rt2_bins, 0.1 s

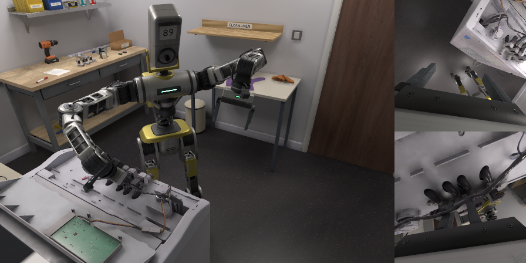R 444 -286 58, -47 38 -80, -79 -59 19, 28. L 503 127 238, 7 -28 -96, -53 -82 20, 110. Base. Camera 1273 -296 726, -80 30 -52, 36 93 -2

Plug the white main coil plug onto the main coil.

0 128 129 135 128 128 128 190 128 128 128 128 128 128 0 128 128 128
